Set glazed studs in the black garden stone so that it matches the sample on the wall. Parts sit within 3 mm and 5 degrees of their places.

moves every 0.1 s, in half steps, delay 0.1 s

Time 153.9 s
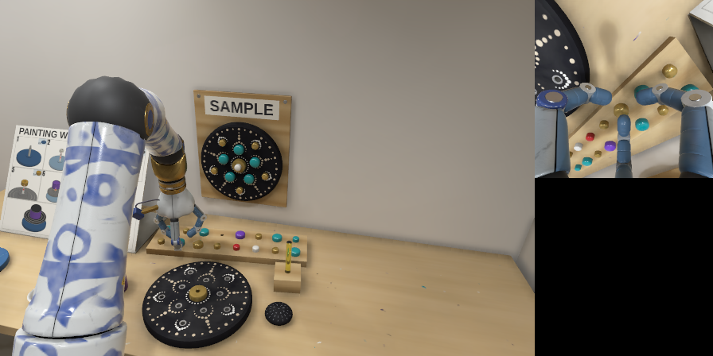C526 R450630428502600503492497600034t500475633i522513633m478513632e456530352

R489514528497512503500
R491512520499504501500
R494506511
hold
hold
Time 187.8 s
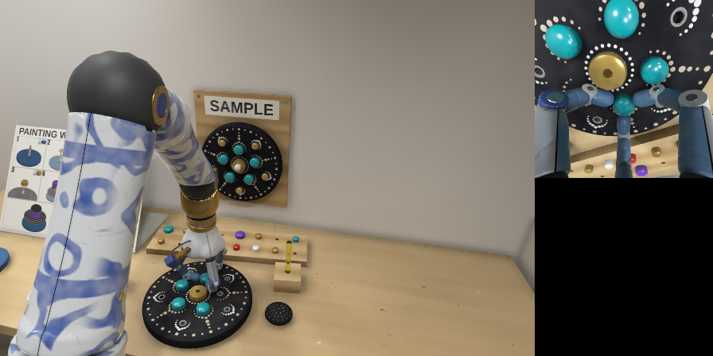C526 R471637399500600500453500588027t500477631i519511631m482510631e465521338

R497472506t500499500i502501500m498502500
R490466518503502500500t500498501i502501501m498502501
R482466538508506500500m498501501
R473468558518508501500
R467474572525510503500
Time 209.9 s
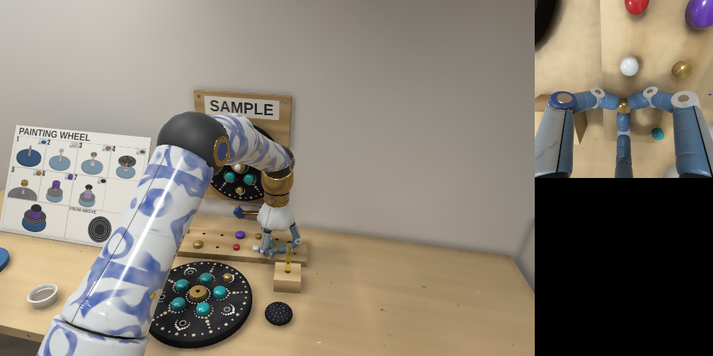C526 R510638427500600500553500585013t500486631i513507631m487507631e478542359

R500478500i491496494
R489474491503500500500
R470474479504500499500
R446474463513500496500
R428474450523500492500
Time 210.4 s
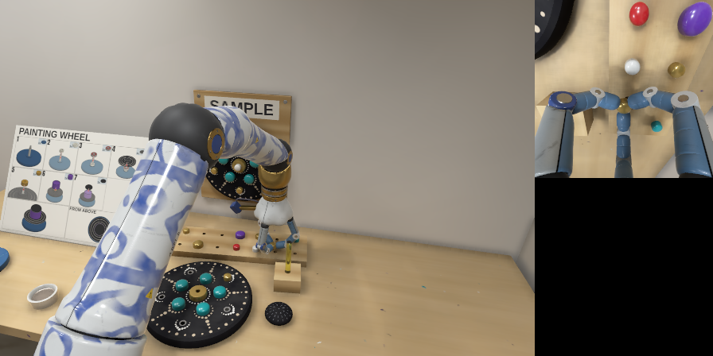C526 R507633425501600502553498585013t500486631i513507631m487507631e476538356

R415472438530500490500
R408474433534500492500
R404480432530500496500
R404486432520498500500
R405492433501498504500
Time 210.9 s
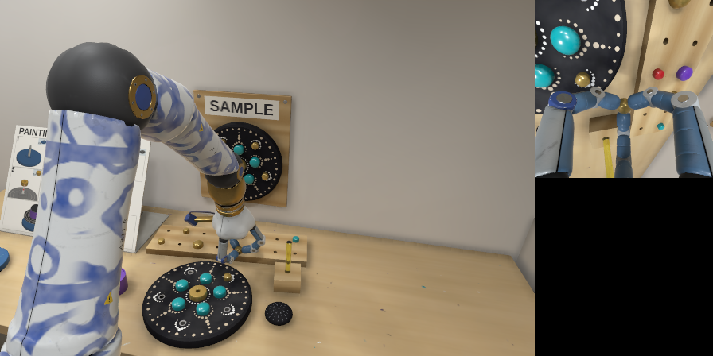C526 R486627410508596528552472581013t500486631i513507631m487507631e462518331

R405498436482500510500
R407506440466500511500
R408516442462500510500
R417524447465498507500
R434528459470498504500
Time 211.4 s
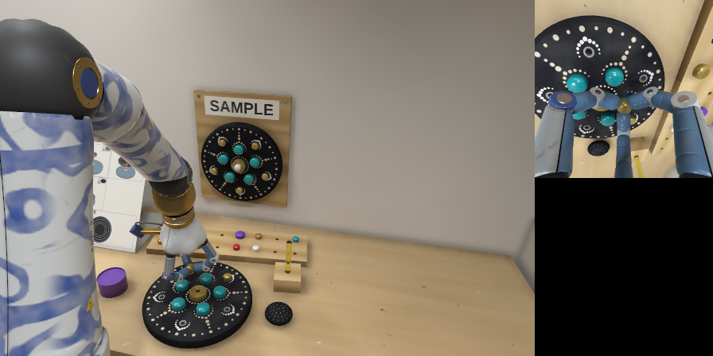C526 R461627394502599515552487584013t500486631i513507631m487507631e455514322

R455526472480500503500
R470520482
R486512489
R496506496
hold
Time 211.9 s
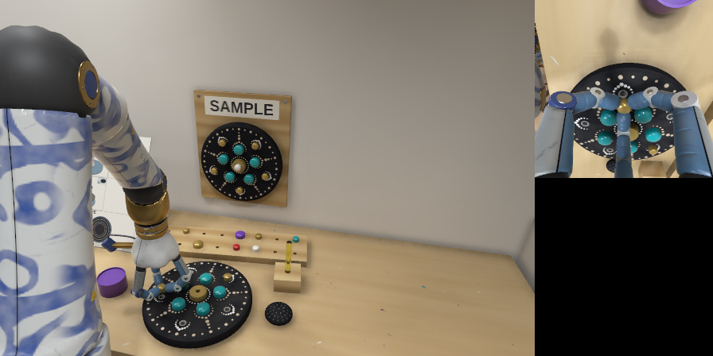C526 R449633386500600501552499585013t500486631i513507631m487507631e452515326

R500500500
hold
R499502499
R496506499
R496508499
R497510500
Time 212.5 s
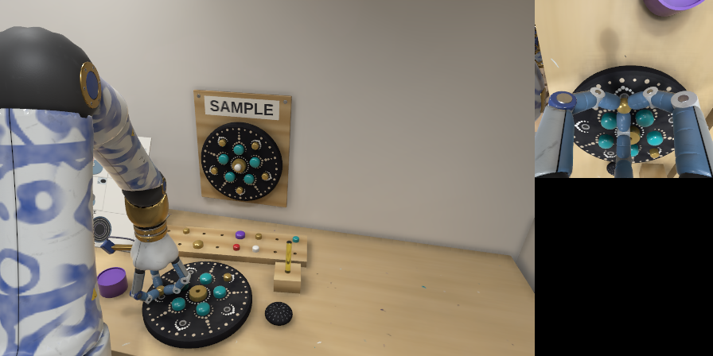C526 R449634386500600500552500585013t500486631i513507631m487507631e452515327

R500510500
R500510500
R500510500
R500512500
R500510500
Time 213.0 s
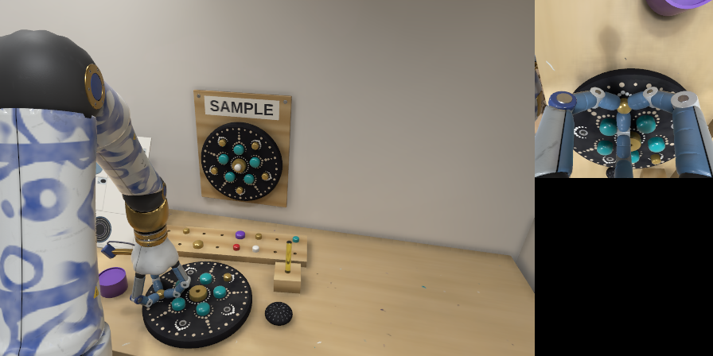C526 R449637386500600500552500585013t500486631i512507631m487507631e452516329

hold
hold
R500500500
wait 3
Rt500503499i495497497m506497497
Rt500501500i499499500m501499500
Rt500499500i501500500m499500500
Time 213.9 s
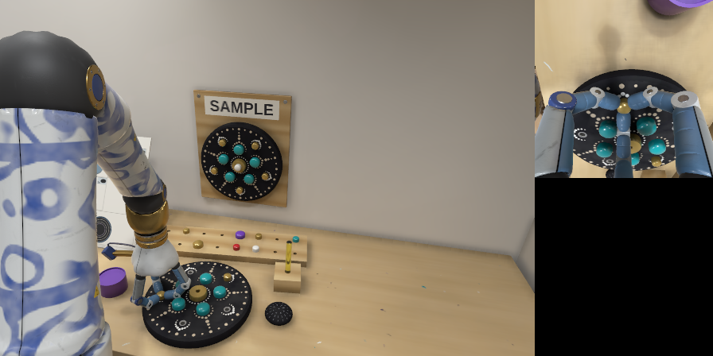C526 R449637386500600500552500585013t500486631i513507631m487507631e452516329

Rt500498500i501501500m499501500
Ri502501500m498501500
Ri501501500m499501500
R500496500t500499500i501501500
R500482500
R499472507t500498500i502501500m498501500
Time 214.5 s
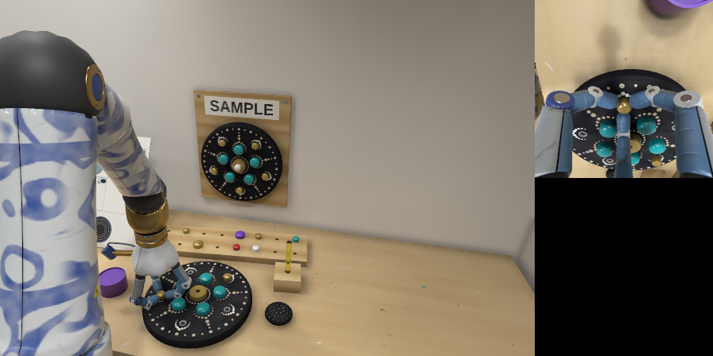C526 R449637386500600500552500585018t500484631i515508631m485508631e452516329

R494472525506500500500t500497500i502501500
R493476547511500500500t500497501i502502501m498501501
R493478566521500501500i502501501m499501501
R493484578530500501500
R493490586533498502500
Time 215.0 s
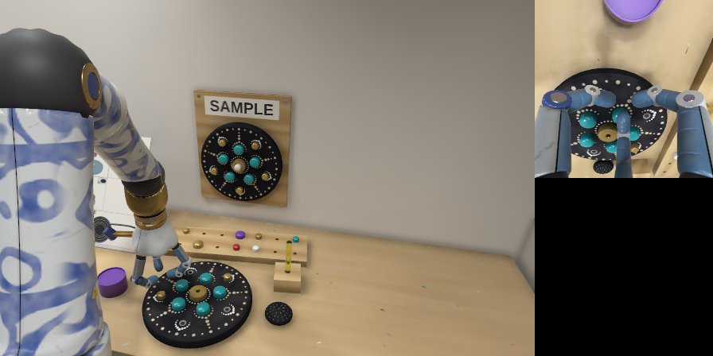C526 R447630397499599511552491585023t500480632i517510632m483510632e452516328

R490496592525498503500
R486504596506500500500
R477508599487500499500
R469512593476498499500
R466514582472498500500
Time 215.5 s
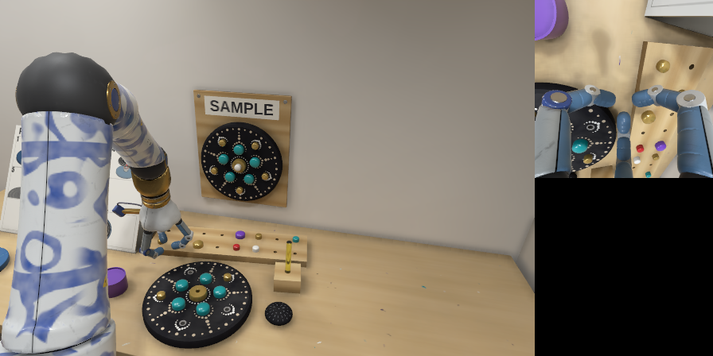C526 R443630422499599516551487585024t500480632i517510632m483510632e451522341

R466514568476500499500
R472510551484500499500
R477506531493500499500
R486504517
hold
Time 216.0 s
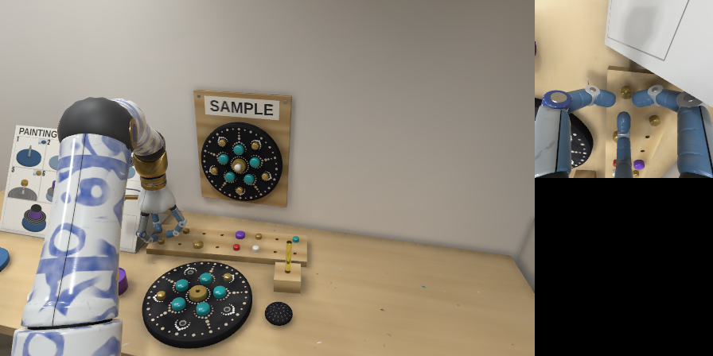C526 R436633435500600500551500586024t500480632i517510632m483510632e446538360

hold
hold
R499514499
R497526497
R497526497
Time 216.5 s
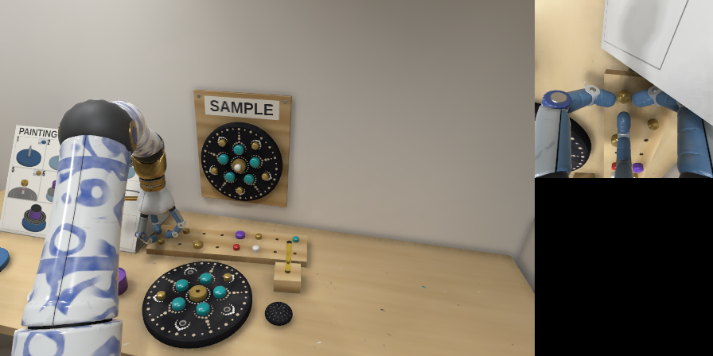C526 R435635435500600500551500586024t500480632i517510632m483510632e446539361

R499518499
R500510500
R500504500
hold
Rt500505500i496498500m504498500
hold
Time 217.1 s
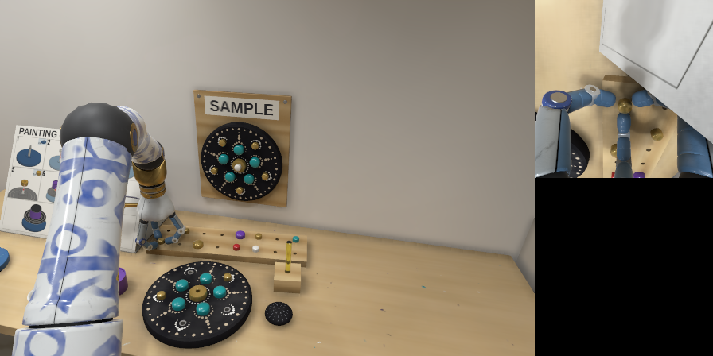C526 R435638435500600500551500586024t500480632i517510632m483510632e446540362

Rt500505500
Rt500503500i496498500m504498500
Rt500501499i497499498m503498498
Rt500503497i493496495m507496495
Rt500506495i490495492m510494492
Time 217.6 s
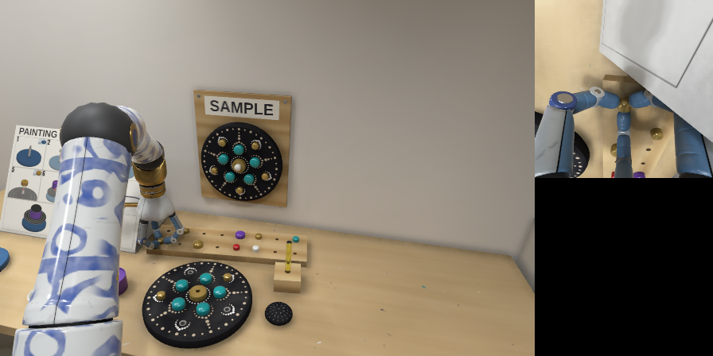C526 R435638435500600500551500586015t500485632i514508632m486508632e446540362

Ri491495494
R500496500m509496495
R500492500t500505497
R500486500i492496495m509496494
R500478500
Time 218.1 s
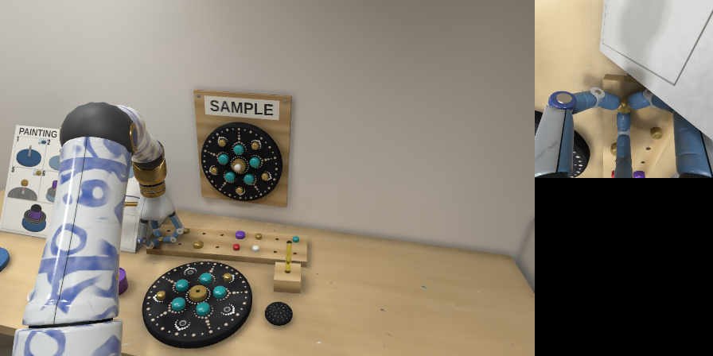C526 R435638435500600500551500586013t500486631i513507631m487507631e446540362

R506472492501498501500
R518468476503496500500
R537466458511492500500
R550464442520488500500
R557466429525486500500
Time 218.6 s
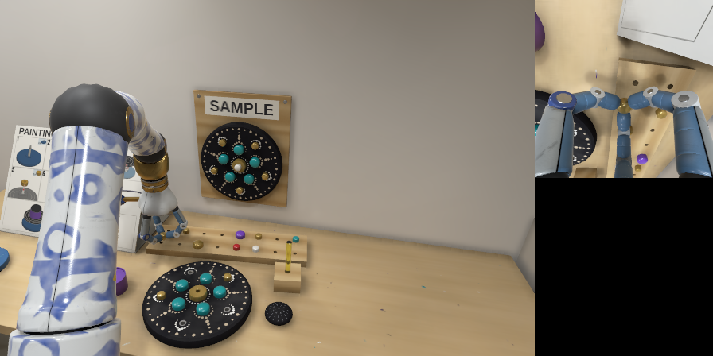C526 R440630429500600506547495588013t500486631i513507631m487507631e448533355

R562470424530484499500
R567478420531484494500
R568484415528484492500
R567492417516484490500
R570496420497484489500
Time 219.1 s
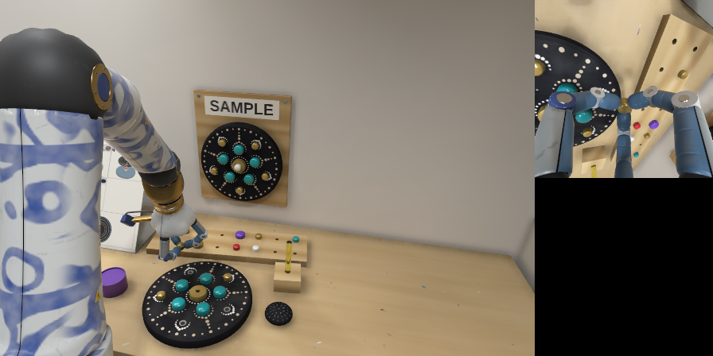C526 R457624409501595532534469589013t500486631i513507631m487507631e455516327

R570504422480484491500
R567510425469484494500
R565518427466484497500
R564524428465484498500
R558530437469488503500
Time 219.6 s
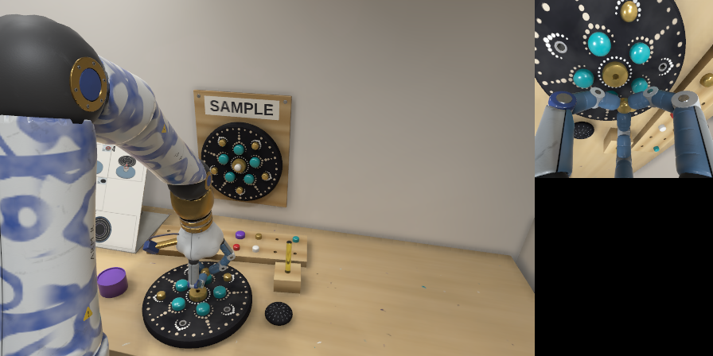C526 R474626389502599515518485597013t500486631i513507631m487507631e458513318

R548530449476490504500
R534526463483494503500
R521520476m508495494
R510512487
hold
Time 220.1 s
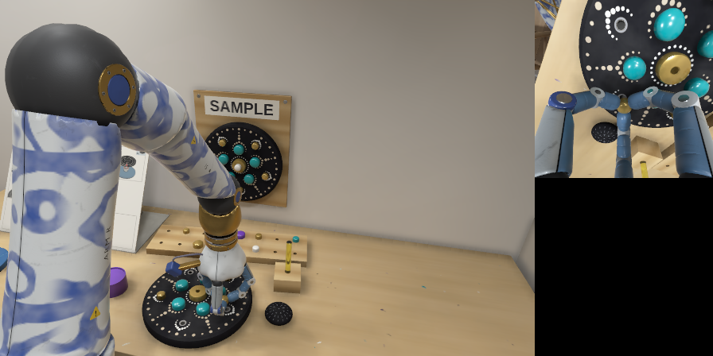C526 R484633378500600500512500599013t500486631i513507631m487507631e462514322

R501500499
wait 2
R501502501
R503506503
R504510501
R503510500
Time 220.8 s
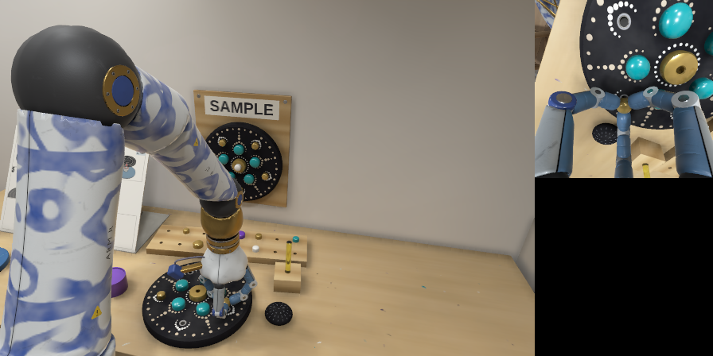C526 R484634378500600500512500599013t500486631i513507631m487507631e463515323

R500510500
R500510500
R500512500
R500510500
R500508500
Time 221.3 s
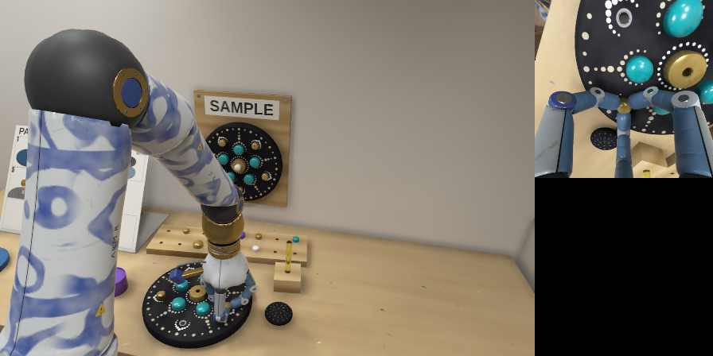C526 R485637378500600500512500599013t500486631i513507631m487507631e464516325

hold
hold
R500500500
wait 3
Rt500504498i493496496m507495496
Rt500502499i497498498m503498498
Rt500499500i501500500m500501500
Rt500499500i501501500m499501500
